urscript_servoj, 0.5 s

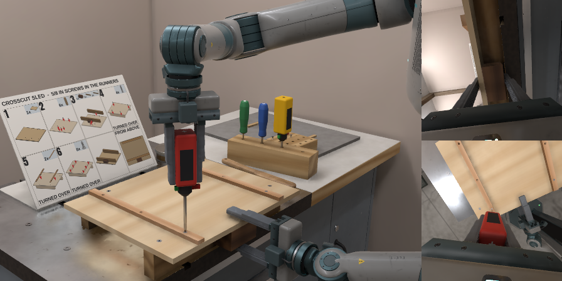R joints 74 5 -82 92 -106 96 150, 547 87 206, -1 1 -100, -91 -42 1, 42. L joints -23 -7 -13 98 -70 24 146, 464 -28 43, 85 -53 0, 0 0 -100, 70. Torso joints 908. Base. Camera 310 1064 624, 18 -93 -32, -98 -19 1
servoj([1.2896, 0.0903, -1.4399, 1.6024, -1.8418, 1.6737, 2.6154]) # right
rq_move(172) # right
servoj([-0.4100, -0.1244, -0.2209, 1.7184, -1.2197, 0.4154, 2.5439]) # left
rq_move(116) # left
set_torso([0.908])
set_base([0.000, 0.000, 0.0000])

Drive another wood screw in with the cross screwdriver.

servoj([1.3205, 0.0954, -1.4144, 1.6250, -1.8080, 1.7038, 2.6244]) # right
rq_move(192) # right
servoj([-0.4117, -0.1254, -0.2200, 1.7188, -1.2186, 0.4175, 2.5411]) # left
